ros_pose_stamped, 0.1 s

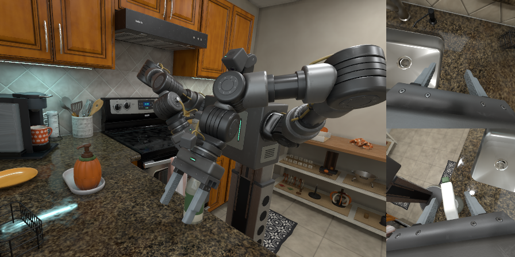R 400 153 222, -38 43 -82, 75 66 0, 64. L 590 314 211, 53 5 -85, 9 -100 0, 70. Base. Camera 810 639 480, -59 -77 -23, -80 59 8
right_pose: {position: {x: 0.4002, y: 0.1527, z: 0.2221}, orientation: {x: -0.396, y: -0.867, z: -0.124, w: 0.276}}
right_gripper: {position: 0.0641}
left_pose: {position: {x: 0.5900, y: 0.3139, z: 0.2109}, orientation: {x: -0.960, y: -0.045, z: -0.276, w: 0.011}}
left_gripper: {position: 0.0698}
base: {forward: 0.0000, left: 0.0000, turn_left: 0.000}

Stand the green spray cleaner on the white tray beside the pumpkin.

right_pose: {position: {x: 0.3973, y: 0.1550, z: 0.2135}, orientation: {x: -0.396, y: -0.867, z: -0.125, w: 0.276}}
left_pose: {position: {x: 0.5898, y: 0.3138, z: 0.2111}, orientation: {x: -0.960, y: -0.045, z: -0.276, w: 0.011}}
base: {forward: -0.0001, left: 0.0000, turn_left: 0.000}
